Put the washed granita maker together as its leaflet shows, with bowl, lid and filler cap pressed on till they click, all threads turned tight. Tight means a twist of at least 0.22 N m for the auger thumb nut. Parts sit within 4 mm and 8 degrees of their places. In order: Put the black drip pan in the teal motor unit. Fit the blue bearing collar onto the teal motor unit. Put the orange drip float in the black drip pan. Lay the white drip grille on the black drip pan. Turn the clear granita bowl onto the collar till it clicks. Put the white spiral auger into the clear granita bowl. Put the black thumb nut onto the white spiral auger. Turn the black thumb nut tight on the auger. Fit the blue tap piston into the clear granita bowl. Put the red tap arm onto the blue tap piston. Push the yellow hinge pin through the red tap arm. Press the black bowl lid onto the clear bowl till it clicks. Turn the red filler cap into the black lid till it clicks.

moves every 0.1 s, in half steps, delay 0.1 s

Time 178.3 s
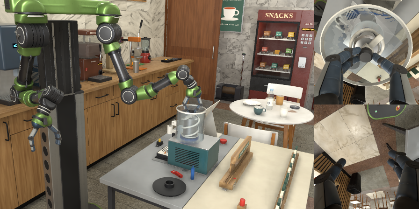C516 R375644570513598488573499568100t500441645i512558647m488558646e318604646 L553629668496600500600504505024t500520644i512479646m488479646e463611685

L499498506500444500500t500503500i500497500m500497500
L499498506500414500500t500503500i500497500m500497500
L497498504500394500500i500497500
L498498502500386500500
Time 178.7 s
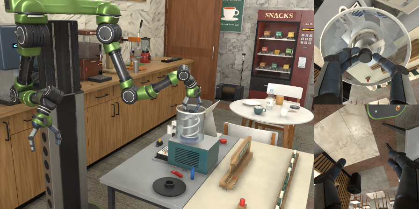C516 R375643570513598488573499568100t500441645i512558647m488558646e318604646 L553629669497600498593504537031t500523644i512476646m488475647e464611684

L498498502500390500500t500501500m500499500
L496498501502410500500t500501500
L498496502502434500500
L498496502502462500500
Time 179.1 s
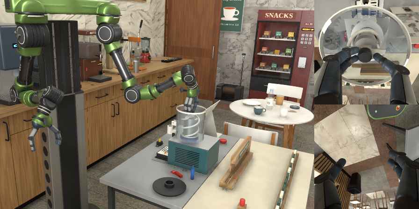C516 R375644570512598488573499568100t500441645i512558647m488558646e318604646 L553629669499600496556504583033t500525644i512475646m488474647e469608680

L498498502500482500500
hold
hold
hold
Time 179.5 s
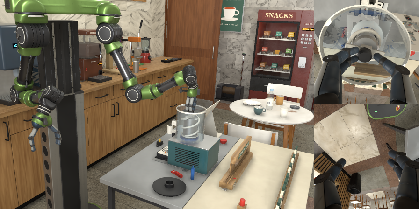C516 R375643570512598488573499568100t500441645i512558647m488558646e318604646 L553629669499600497546504589034t500525644i512474646m488474647e471607679

L496498499t500498501i500504500m500505500
L496498497502502500500t500491501i500511500m500511500
L496498497502510500500t500498500i500503500m500504499
L498498500500518500500t500493497i500506498m500506497
L500500502500524500500t500488494i500510496m500510496
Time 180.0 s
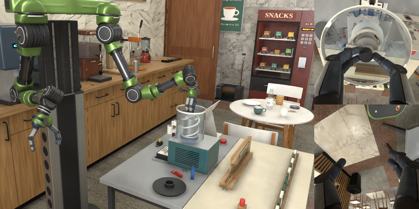C516 R375644570512598488573499568100t500441645i512558647m488558646e318604646 L553628668499600497548503588027t500522645i512478647m488479647e470607679

L500500502500526500500t500486494i500511496m500510496
L500498502500528500500t500487496i500512496m500511497
L498496502500528500500t500489496
L498496502500528500500t500488496i500513496
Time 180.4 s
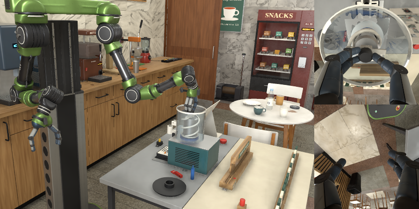C516 R375643570512598488573499568100t500441645i512558647m488558646e318604646 L553629668498600497561503579024t500520644i512478646m488480646e469608680

L498498502500528500500t500487496m500512497
L498498502500528498500t500486495i500514496m500513496
L498498502500528498500
L498498500500528500500
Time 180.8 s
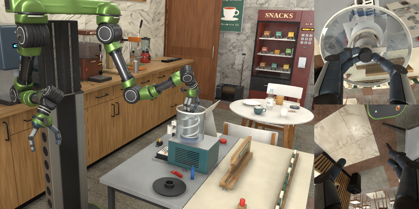C516 R375644570512598488573499568100t500441645i512558647m488558646e318604646 L553629668497600498573503569024t500520644i512478646m488480646e467609681

L500498500500526500500
L500498502498522500500
L498498502498516498500
L498498502500512498500
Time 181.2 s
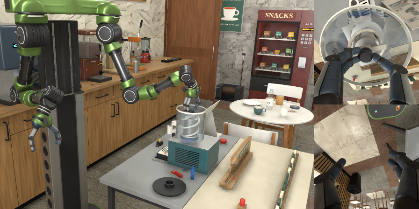C516 R375644570513598488573499568100t500441645i512558647m488558646e318604646 L553629668497600498582504557024t500520644i512478646m488480646e466609682

L498498502500510500500
L500498502500510500500
L500498502500510500500
L498498502500514500500
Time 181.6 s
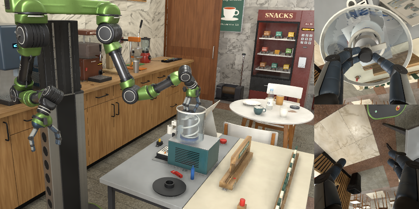C516 R375644570512598488573499568100t500441645i512558647m488558646e318604646 L553629668497600498585504552024t500520644i512478646m488480646e465610682

L498498500500520500500
L500498500500526500500
L500498500500528500500
L500498500500528498500
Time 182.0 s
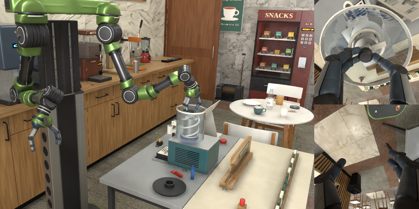C516 R375643570512598488573499568100t500441645i512558647m488558646e318604646 L553629668496600499591504542024t500520644i512478646m488480646e465610683

L498498500500528498500
L498498500500528498500
L500498500498528500500
L500498500498528500500
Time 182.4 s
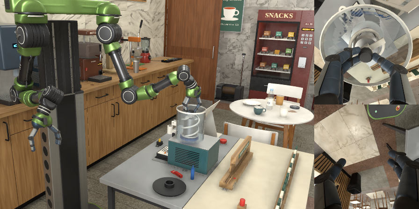C516 R375644570512598488573499568100t500441645i512558647m488558646e318604646 L553629668497600499596503529024t500520644i512478646m488480646e464611683

L500498500500528500500
L498498500500528500500
L498498500500526500500
L500498500500520500500
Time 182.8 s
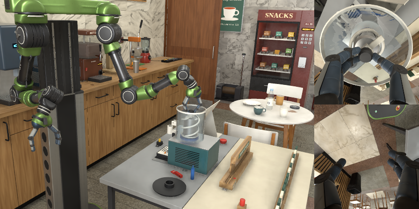C516 R375644570513598488573499568100t500441645i512558647m488558646e318604646 L553629668496600500599504511024t500520644i512478646m488480646e463611684

hold
hold
Li500515495m500512496
hold
hold
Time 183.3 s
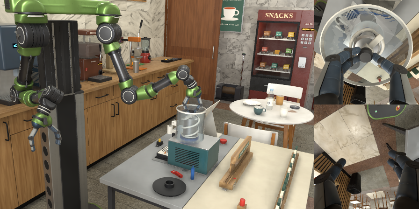C516 R375643570513598488573499568100t500441645i512558647m488558646e318604646 L553629668496600500600504505024t500520644i512478646m488480646e463611685

L500496502498500498500t500493498i500508498m500506498
L500496502498494498500t500501500i500501500m500501500
L499496504498472498500t500502500i500499500m500499500
L499496504498444498500t500503500i500497500m500498500
L497498504500414500500t500503500i500497500m500497500
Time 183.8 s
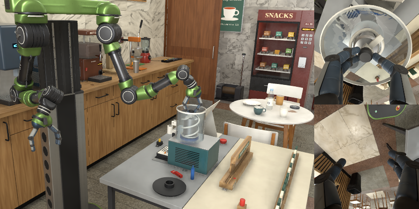C516 R375644570512598488573499568100t500441645i512558647m488558646e318604646 L553629668497600499599503512028t500522644i512477647m488478647e463611685

L497498504500394500500
L496498501500386500500t500501500
L498498502500388500500m500499500
L496498501502408500500
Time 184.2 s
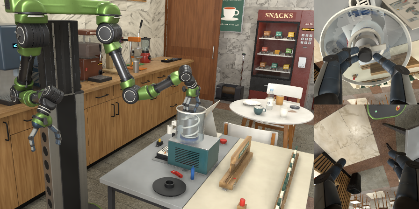C516 R375644570512598488573499568100t500441645i512558647m488558646e318604646 L553629668498600497581504559032t500524644i512474647m488475647e466610682

L497498504502432500500t500501501m500499500
L498498502502460500500t500502501
Lt500503501m500499500
hold
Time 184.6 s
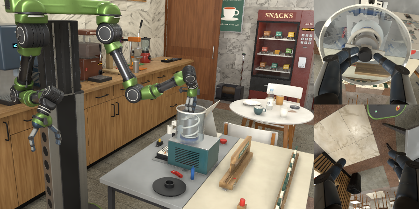C516 R375644570512598488573499568100t500441645i512558647m488558646e318604646 L553629669499600497546503589034t500525645i512474647m488474647e470607680

hold
hold
L496498501500502500500t500492500i500509500m500509500
L496498501500504500500t500498500i500502500m500502500
L496498501500510500500t500492498i500507498m500507498
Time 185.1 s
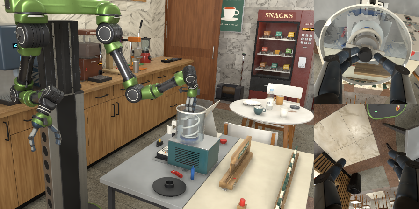C516 R375643570512598488573499568100t500441645i512558647m488558646e318604646 L553629669499600497545503589034t500526645i512475647m488475647e471607679

L498500502500518500500t500488495i500510496m500510496
L498500502500524500500t500483493i500514495m500514495
L498498502500528500500t500485495
L498496502500528500500t500485495i500514496m500513496
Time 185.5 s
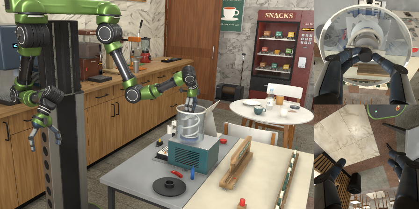C516 R375644570512598488573499568100t500441645i512558647m488558646e318604646 L553629668499600497552503585025t500521644i512479646m488479646e470608680

L498496502500528500500
L498496502500528500500
L498498502500528500500
L498498502500528498500
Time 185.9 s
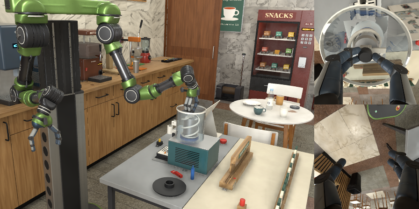C516 R375644570512598488573499568100t500441645i512558647m488558646e318604646 L553629668498600497567504574024t500520644i512479646m488479646e468609680

L498498502500528498500
L498498502500528500500
L498496502500528500500
L498496502500528500500
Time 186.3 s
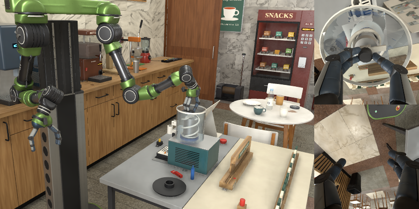C516 R375644570512598488573499568100t500441645i512558647m488558646e318604646 L553629668498600498577503564024t500520644i512479646m488479646e466609681

L498498502500528500500
L498498502500528500500
L498498502498528500500
L498498502498528498500
